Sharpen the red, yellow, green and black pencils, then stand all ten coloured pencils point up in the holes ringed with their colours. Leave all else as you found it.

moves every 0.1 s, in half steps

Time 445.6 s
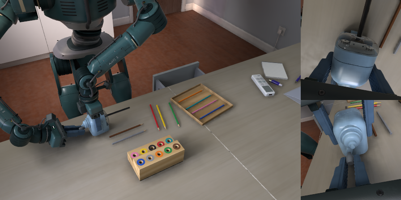C541 R435682421576542549555500416013e343624434 L446680426500600501555500416061e502589461

R479438530
R499426501
R514432477
R527458459e524486476
R533490451
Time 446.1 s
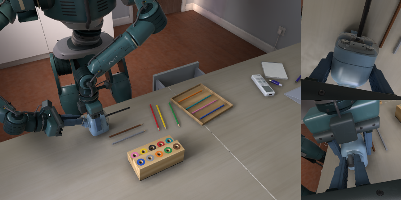C541 R437667418575543550555500417013e338616432 L446680426500600500555500417061e502589461

R530530453
R520562468
R500572497
R486566521
R485544525
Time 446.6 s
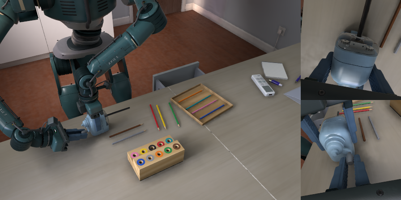C541 R439682414576542549554500416013e348624431 L446680426500600500554500416061e502589461

hold
L503504497
L501500499499500499512
hold
L501500499
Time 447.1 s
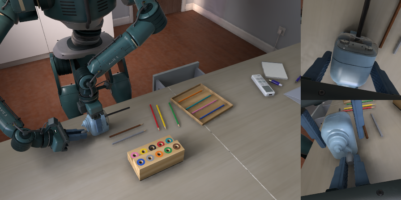C541 R439683415576542550555500416013e348624432 L446680426500600500554500416073e502589461

hold
L503498503
L516496512499498501500
L533494521
L547488530498500504500
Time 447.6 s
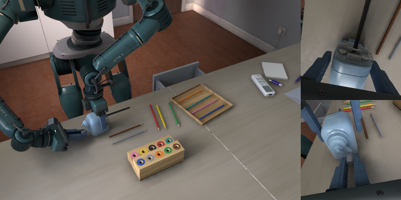C541 R439683415576542550555500416013e348624432 L451678429499600499555500416073e506587462

L552482534
L545484529500500503500
L534492523500500503500
L519498512
L504500504500500500500
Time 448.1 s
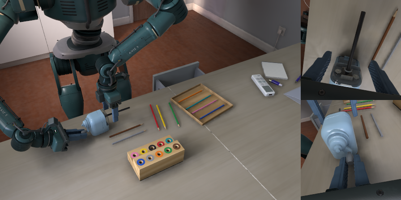C541 R439683415576542550555500416013e348624432 L460676435497600498555500416073e519583467

Le494494497
L500500500500500500460
L501500499500500500460
L500500500500500500460
L500500500500500500460
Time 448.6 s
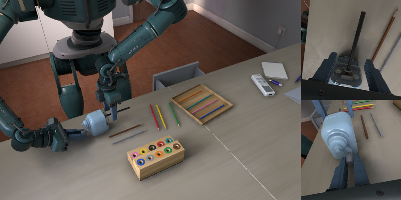C541 R439683415576542550555500416013e348624432 L460676435497600498555500416050e519582467

L500500500500500500460
L500500500500500500460
L500500500500500500464
hold
hold
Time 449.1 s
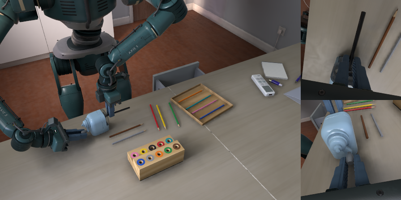C541 R439683415576542550555500416013e348624432 L460676435497600498555500416007e519582467

hold
hold
hold
hold
hold
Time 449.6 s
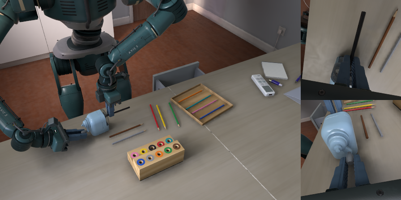C541 R439683415576542550555500416013e348624432 L460676435497600498555500416006e519582467

L517500509502500496500
L533498521505500493500
L545498529
L549500533
L551502535e541486527
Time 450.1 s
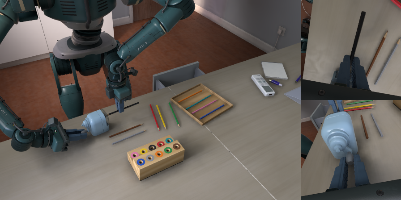C541 R439683415576542550555500416013e348624432 L470675442500600499555500416006e525580471

L549500533500498500500e540486529
L548496526501492499500e537488529
L546494518500482500500e534488528
L545496511500472500500
L542500505501466501500e533510530
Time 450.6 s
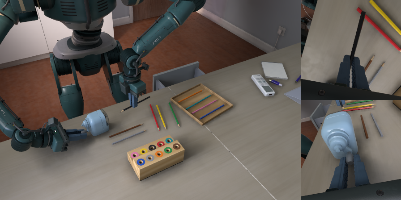C541 R439683415576542550555500416013e348625432 L483674447500600500568500426006e536576479

L542502502501464499500e537524534
R500500500500500500510 L541504500500462500500e532516533
R500500500500500500509 L543506499500462500500
L543506499500462500500
L543508499500462500500
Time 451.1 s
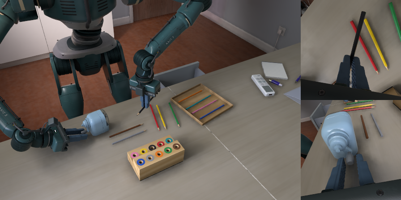C541 R439683415576542550555500416022e348624432 L495676447500600500590500456006e543580487

R499498499 L543508496499464499500
R486492491 L540508496500464500500
R473484482 L540510496500462500500
R467472479 L541512495500462500500
R470460479 L540512496500464500500
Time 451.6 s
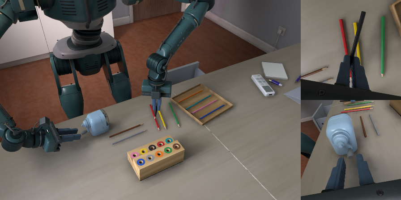C541 R433678411576542550555500416022e345622432 L507679446500600500600500490006e548582493

R477434483 L540514496499464499500e508502512
R479410486 L540516496499464499500
R484398488 L537516496500464500500
R488398492 L530520497499468501500
R492414494e476460497 L520524498500482500500
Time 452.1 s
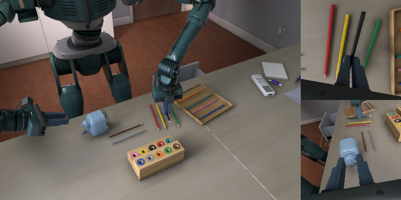C541 R428653408576543549555500416022e335611431 L516684445500600500598500522006e550585496

R495436494e483466496 L514528498499494499500
R499468499 L506526500
R500490500 L500522500500500500510
L500512500
L500504500
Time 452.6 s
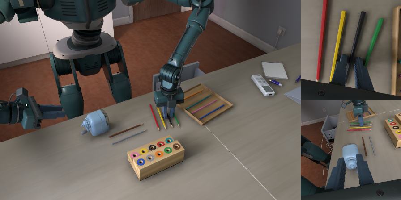C541 R428646408576543550555500416022e333606431 L517689445500600500597500523016e549588496

hold
hold
hold
R500500500 L499488499
L499474499
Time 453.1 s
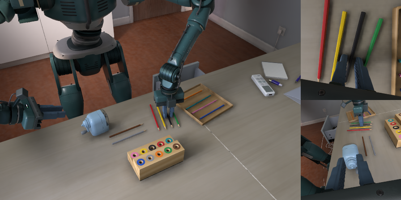C541 R428647408576542550555500416022e333606431 L517687445500600500597500523016e549588496

L506460500507500502500
L514452503515500505500
L525442504524500505500
L534432504531498507500
L538428503534498507500
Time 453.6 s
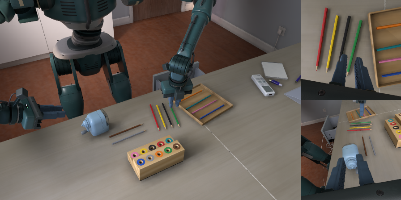C541 R428647408576542550555500416022e333606431 L524671446495598520597500524016e550582497

L542430505534500507500
L544434506534500507500
L546438506534500507500
L541458506527500505500
L529482508517500504500
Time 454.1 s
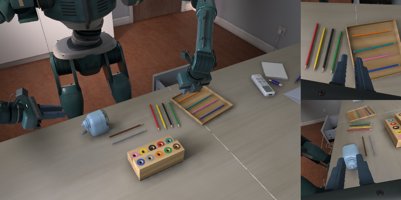C541 R428647408576542550555500416022e333606431 L535656447489588546597500523016e547579492

L517496506510500502500
hold
hold
hold
L487530506e499506499
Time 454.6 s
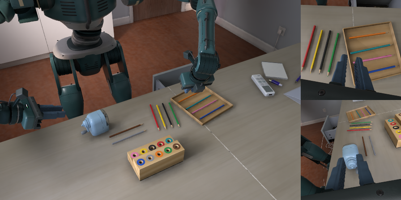C541 R428647408576542550555500416022e333606431 L536656448488587549597500523016e546580491

L470558514e497520497
L457578521e495530494
L451586523499502499500
L452586522
L464578517
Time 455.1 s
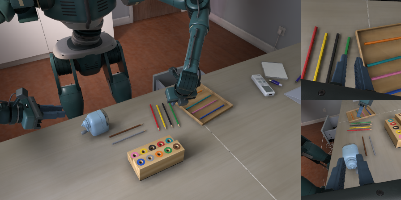C541 R428647408576542550555500416022e333606431 L524679454489587549597499523016e544589489

L478560509
L491540502
L500528500
L501522501
L500512500
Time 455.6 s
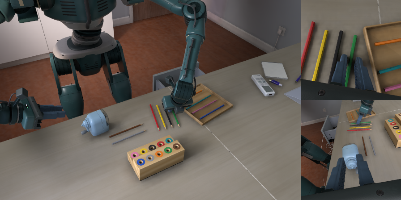C541 R428646408576542550555500416022e333606431 L522688454489587549597500523016e542596487

L500506500500502500484
hold
hold
hold
hold
hold
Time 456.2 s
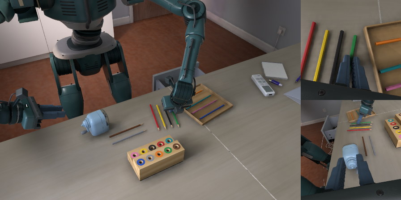C541 R428647408576542550555500416022e333606431 L522688454489587549598500522006e541596487

L501492501
L501478501499498499500e508478503
L498466489493498498500
L497462476486498497500
L493464463478498493500
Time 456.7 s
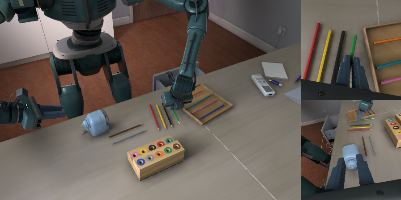C541 R428647408576542550555500416022e333606431 L522681452490589544597499523006e544591488

L491466451471498489500
L490466444468498489500
L488468443466498490500
L490470441466498490500e503466500
L491470440466496490500
